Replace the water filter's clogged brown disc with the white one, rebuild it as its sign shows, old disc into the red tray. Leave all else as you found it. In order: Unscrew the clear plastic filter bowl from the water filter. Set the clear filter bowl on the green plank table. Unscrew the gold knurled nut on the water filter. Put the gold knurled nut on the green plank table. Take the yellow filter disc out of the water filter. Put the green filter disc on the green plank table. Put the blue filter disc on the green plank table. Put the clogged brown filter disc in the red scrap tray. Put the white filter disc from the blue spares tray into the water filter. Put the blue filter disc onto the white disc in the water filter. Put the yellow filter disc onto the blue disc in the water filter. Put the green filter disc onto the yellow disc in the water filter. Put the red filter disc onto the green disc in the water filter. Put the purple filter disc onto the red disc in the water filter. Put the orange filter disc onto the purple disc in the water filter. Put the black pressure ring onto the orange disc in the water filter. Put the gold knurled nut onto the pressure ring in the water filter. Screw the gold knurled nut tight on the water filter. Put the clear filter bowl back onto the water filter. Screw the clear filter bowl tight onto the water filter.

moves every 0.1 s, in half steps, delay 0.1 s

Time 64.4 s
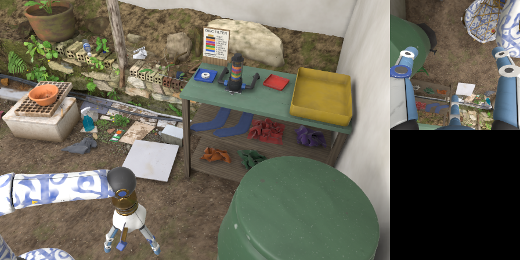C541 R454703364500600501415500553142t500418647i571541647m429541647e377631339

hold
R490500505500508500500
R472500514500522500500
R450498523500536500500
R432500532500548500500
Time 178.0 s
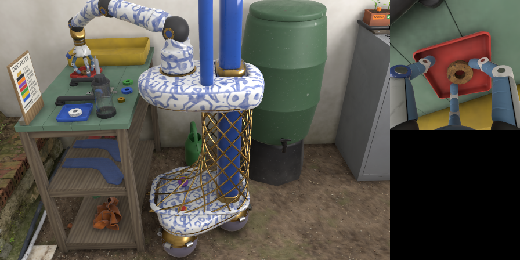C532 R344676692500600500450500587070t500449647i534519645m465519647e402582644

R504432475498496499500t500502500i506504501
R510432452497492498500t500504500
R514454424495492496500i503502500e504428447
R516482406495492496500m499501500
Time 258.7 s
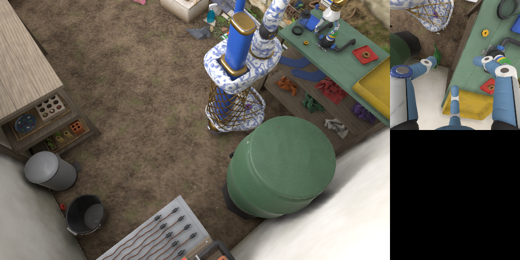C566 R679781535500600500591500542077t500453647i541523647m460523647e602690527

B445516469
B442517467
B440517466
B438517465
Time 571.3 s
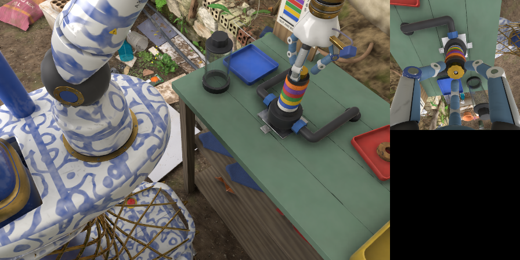C555 R558628386500600500401500486042t500471646i526515647m475514647e496528349

R499500498500414500500e517512458
R499500498500458500500
hold
hold
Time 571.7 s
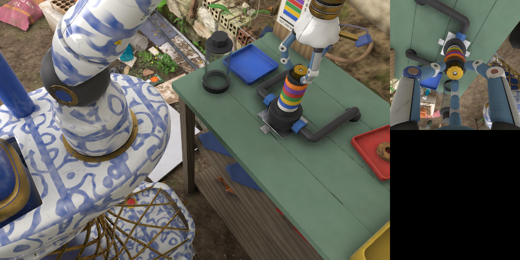C555 R558628386500600500414500449042t500471646i525515647m475514647e498530344

R500500500500500500500
hold
hold
R500500500500496500500t500505501i495497500m506497500e505506488
R500500500500490500500t500510501i490494500m510494500e511510478
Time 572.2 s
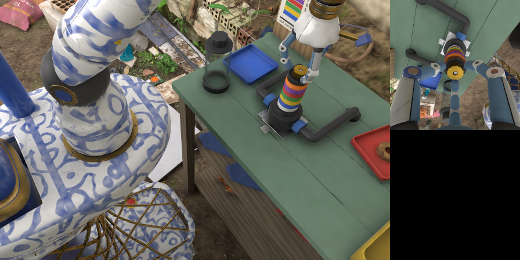C555 R558628386500600500415500448042t500471646i525515647m475514647e499530343

Rt500503499i495497498m505497498e508508483
Rt500511495i485491493m515491493
Rt500517491i478487486m524487485
R500498500500508500500t500516493i479488488m522488488
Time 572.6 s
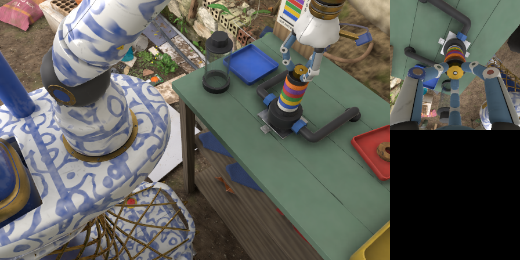C555 R558629386500600500417500445027t500479645i519510646m481511646e500531341

R500498500500546500500t500514494i480489489e501500498
R500498500500588500500
R500500500501608498500t500515493i478489488m522488487
R501500502499612498500t500517492i476487486m524486485
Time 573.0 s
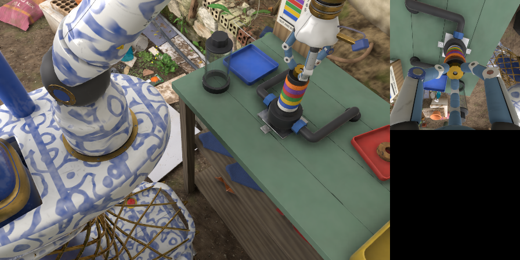C555 R558629386500600500401500486026t500479645i519510645m482511646e499530343

R500498500500614500500t500519490i473485483m527484482
R500498500502612499500t500521489i472485482m528484481
R501498502499612498500
R501498502499612498500
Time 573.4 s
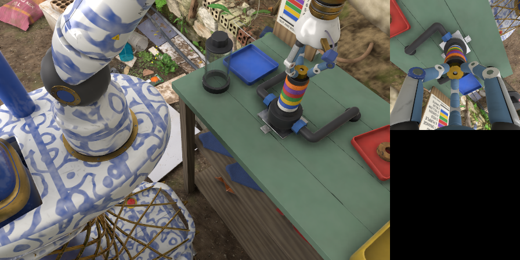C555 R558629386500600500424500565025t500479645i518510645m482510646e496528349

R500498500499614498500
R500498500502614499500
R500500500502612499500
R501500502500612500500
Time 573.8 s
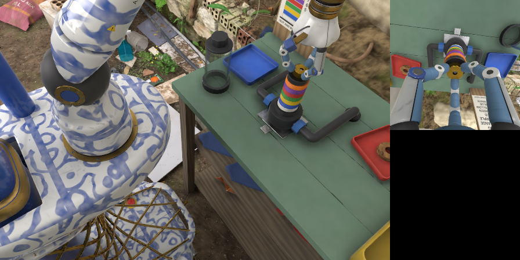C555 R558629386500600500500500600025t500479645i518510645m482510646e494527354

R501498502500612500500
R501498502500612500500
R500500500499612498500
R500500500499614498500
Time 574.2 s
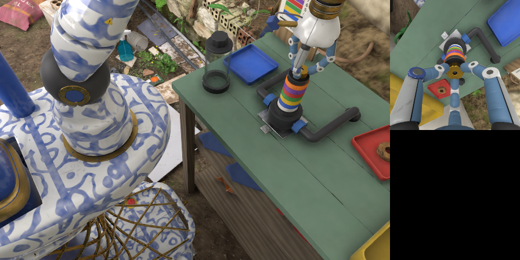C555 R558629386500600500575500566025t500479645i518510645m482510646e492526359

R501500502502612499500
R501500502502612499500
R500500500499612498500
R500498500499612498500
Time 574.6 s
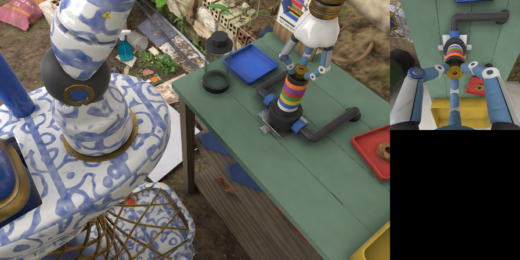C555 R558629386500600500599500488025t500479645i518510645m482510646e490526364

R500498500500612500500
R500500500502614499500
R500500500499612498500
R499500502499612498500
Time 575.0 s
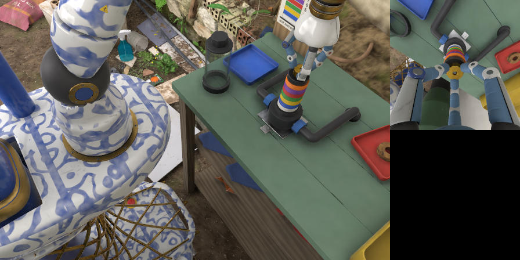C555 R558629386500600500556500417025t500479645i518510645m482510646e489527369

R501500502500612500500
R500500500500612500500
R498498501499612498500
R498498501499612498500
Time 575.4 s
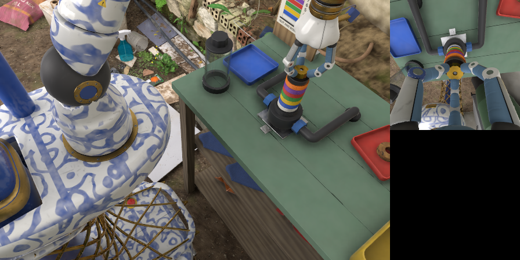C555 R558629386500600500475500403025t500480645i518510645m482510646e487527374

R500500500500612500500
R501500502500610500500
R501500502500594500500
R498500501500576500500
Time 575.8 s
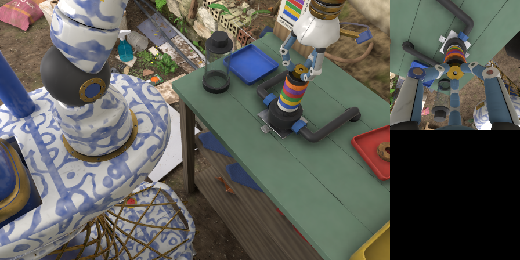C555 R558629386500600500412500453025t500480645i518510645m482510646e486529379

R498500501500568500500e491514536
R499500502500548500500e488518547
R499498502500520500500
hold
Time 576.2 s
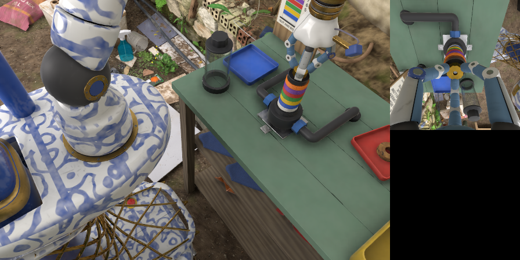C555 R558629386500600500400500493025t500479645i519510645m482510645e484532386

hold
Rt500515493i479490488m520489488
Rt500504498i493497497m506497497
Rt500499500i501500500m499500500
Rt500499500i501501500m499501500
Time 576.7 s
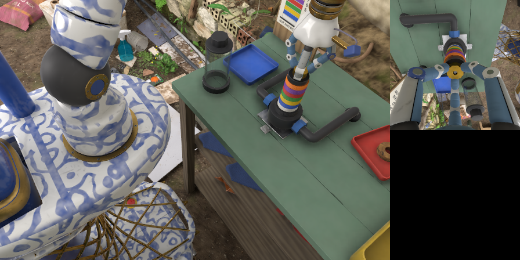C555 R558629386500600500400500494028t500478645i520510646m481511646e484532386

Rt500499500i501501500m499501500
Rt500498500i501501500m498501500
R500500500t500497500i502502500m497502500
Rt500497500m497501500
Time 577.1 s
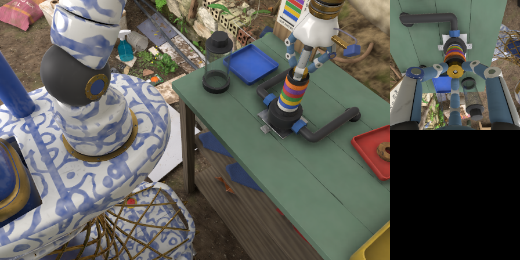C555 R558629386500600500400500494033t500475646i522511646m479512646e484532386

Rt500499500
Rt500499500i501501500m498501500
Rt500498500i501502500m498502500
Rt500498501
Rt500498501m498501501
Ri501501501
R500500500500490500500i501500500e498504507
